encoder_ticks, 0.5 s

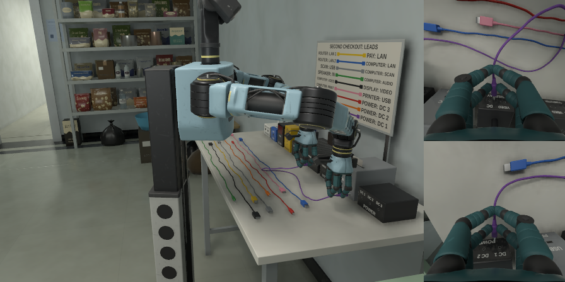R joints 88 21 -111 86 92 -70 -34, 470 -65 66, -5 -1 -100, -16 99 0, 0, tips 19 -4 130, 19 5 131, -19 11 130, -19 -10 130. L joints 74 46 -91 116 77 -84 5, 393 135 97, -4 -1 -100, -42 91 1, 0, tips 19 3 131, 19 -6 132, -19 -11 131, -19 10 130. Torso joints 769. Base. Camera 188 -1110 560, -12 95 -29, 99 11 -3
3053,2285,785,3028,3096,1252,1658,0,19,-4,130,19,5,131,-19,11,130,-19,-10,130,2889,2569,1014,3362,2922,1095,2104,0,19,3,131,19,-6,132,-19,-11,131,-19,10,130,769,0,0,2048

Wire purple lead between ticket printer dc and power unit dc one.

3034,2265,763,2992,3093,1277,1556,0,19,26,108,19,-38,92,-19,-31,97,-19,30,97,2887,2405,993,3213,2914,1113,2039,0,19,-29,106,19,38,90,-19,31,95,-19,-32,95,769,0,0,2048
